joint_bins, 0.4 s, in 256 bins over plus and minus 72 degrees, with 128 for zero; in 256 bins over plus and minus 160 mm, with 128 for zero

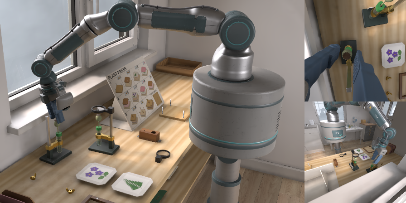R joints -14 79 50 -9 61 -41, 700 139 176, -14 -17 -98, -87 49 4, 37. Torso joints 426. Camera -107 1435 882, 28 -88 -38, -95 -31 3

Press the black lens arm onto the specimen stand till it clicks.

116 104 176 92 110 169 104 128
